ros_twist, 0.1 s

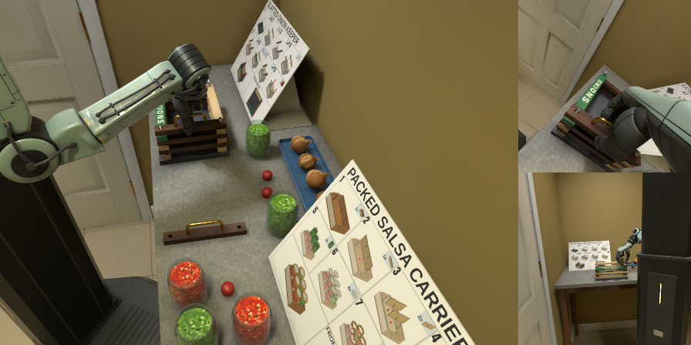R 174 377 119, 0 1 -100, -61 79 1, 20, tips 20 37 148, 31 76 150, 9 76 149, -13 52 68. Base. Camera 674 -303 711, -28 68 -68, 91 40 2

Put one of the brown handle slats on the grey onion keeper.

twist: {linear: {x: 0.000, y: 0.000, z: 0.000}, angular: {x: 0.00, y: 0.00, z: 0.00}}
gripper: {position: 0.020}
thumb: {thumb_x: -0.005, thumb_y: -0.046, thumb_z: 0.010}
index: {index_x: 0.003, index_y: 0.026, index_z: 0.006}
middle: {middle_x: 0.003, middle_y: 0.027, middle_z: 0.007}
ring: {ring_x: 0.000, ring_y: 0.000, ring_z: 0.000}
cmd_vel: {linear: {x: 0.000, y: 0.000}, angular: {z: 0.00}}
